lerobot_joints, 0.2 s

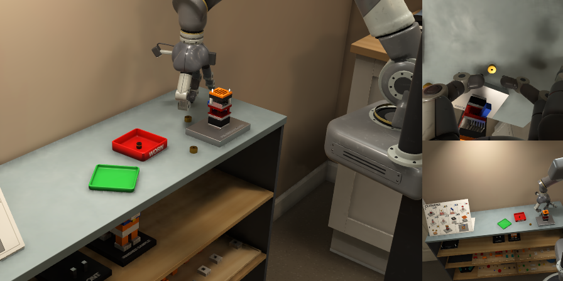R joints -21 28 7 103 -19 58 71, 543 241 49, 0 0 -100, 54 -84 0, 27, tips 0 -26 158, 30 123 159, 0 24 160, -30 123 159. Torso joints 663. Camera -645 1317 757, 64 -63 -45, -68 -73 6
{"j1.pos": -21.2, "j2.pos": 28.0, "j3.pos": 6.6, "j4.pos": 102.8, "j5.pos": -19.3, "j6.pos": 57.8, "j7.pos": 71.4, "grip.pos": 18, "thumb_x.pos": 0.0, "thumb_y.pos": -26.2, "thumb_z.pos": 157.7, "index_x.pos": 30.3, "index_y.pos": 122.6, "index_z.pos": 158.9, "middle_x.pos": 0.0, "middle_y.pos": 24.0, "middle_z.pos": 159.9, "ring_x.pos": -30.3, "ring_y.pos": 122.6, "ring_z.pos": 158.9, "t1.pos": 663.0}

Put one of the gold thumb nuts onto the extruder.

{"j1.pos": -21.2, "j2.pos": 28.2, "j3.pos": 6.6, "j4.pos": 103.2, "j5.pos": -19.1, "j6.pos": 57.0, "j7.pos": 71.8, "grip.pos": 17, "thumb_x.pos": 0.0, "thumb_y.pos": -25.6, "thumb_z.pos": 157.4, "index_x.pos": 30.3, "index_y.pos": 125.4, "index_z.pos": 156.2, "middle_x.pos": 0.0, "middle_y.pos": 24.1, "middle_z.pos": 160.4, "ring_x.pos": -30.3, "ring_y.pos": 125.7, "ring_z.pos": 155.9, "t1.pos": 663.0}
